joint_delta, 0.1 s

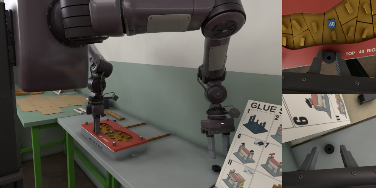R joints 98 38 -130 82 -69 4 -121, 508 -332 72, -7 -23 -97, -96 27 0, 50. L joints 91 36 -124 132 -63 -22 -16, 269 135 61, 0 0 -100, -27 -96 0, 28. Torso joints 826. Base. Camera -119 -672 399, 61 77 -19, 79 -62 3

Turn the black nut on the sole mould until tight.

R498499500498501500499500 L524484473496525510228472 T501 B500500500
